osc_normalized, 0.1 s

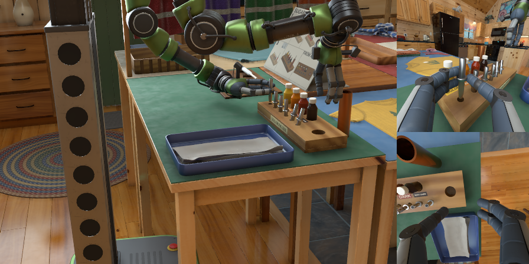R 570 -265 967, 0 0 -100, 11 -99 0, 53, tips 0 -35 145, 12 34 147, -12 34 146. L 496 64 890, 83 -55 1, -55 -83 -3, 11, tips 0 15 145, 12 -14 146, -12 -13 146. Base. Camera 74 -1561 1389, 10 93 -36, 99 -12 -3

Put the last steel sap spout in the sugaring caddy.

[0.000, 0.000, 0.000, 0.000, 0.000, 0.000, 0.16, 0.000, 0.000, 0.000, 0.000, 0.000, 0.000, 0.000, 0.000, 0.000, 0.001, -0.002, -0.014, 0.000, 0.000, 0.000, 1.00, 0.000, 0.000, 0.000, 0.000, 0.000, 0.000, 0.000, 0.000, 0.000, 0.000, 0.000, 0.000]
